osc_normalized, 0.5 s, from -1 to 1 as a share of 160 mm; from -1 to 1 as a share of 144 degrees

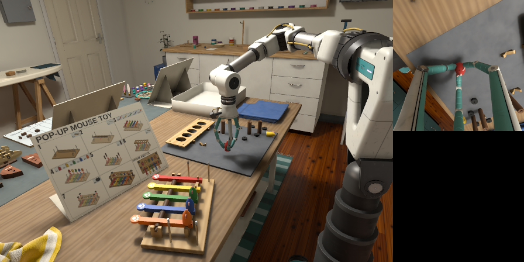R 429 -290 56, -1 0 -100, 30 -95 0, 18, tips 0 -12 198, 16 10 199, -14 9 199. Base. Camera 313 690 612, 23 -87 -44, -97 -23 -4

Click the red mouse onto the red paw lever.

[0.215, 0.717, 0.350, -0.003, 0.000, -0.289, 0.36, 0.000, 0.000, 0.000, -0.009, -0.004, -0.008, 0.002, -0.006, -0.007, 0.000, 0.000, 0.000]
